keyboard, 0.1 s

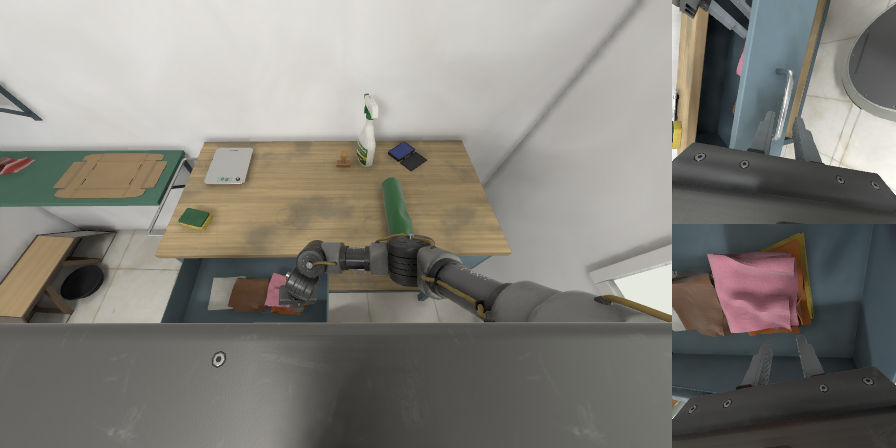R -138 787 161, -24 97 -6, 97 25 8, 35. L -305 776 -25, 25 65 72, 1 74 -67, 26. Base. Head 0 59. Camera 1573, 0 86 52, 100 0 0

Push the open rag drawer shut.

R> d1 r10 w3 j1 z5
